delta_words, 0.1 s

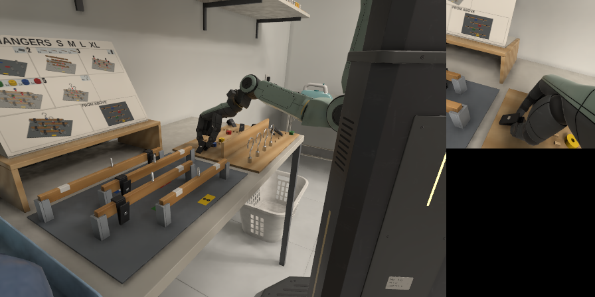R -62 304 867, -25 91 -32, -80 -1 60, 6, tips 20 38 149, 21 75 150, 8 52 89, -13 49 79. Base. Camera 346, 1 36 93, 100 -2 0

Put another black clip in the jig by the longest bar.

R right 0 close 6t501512496i502488496m500500496r500500496 B500500500
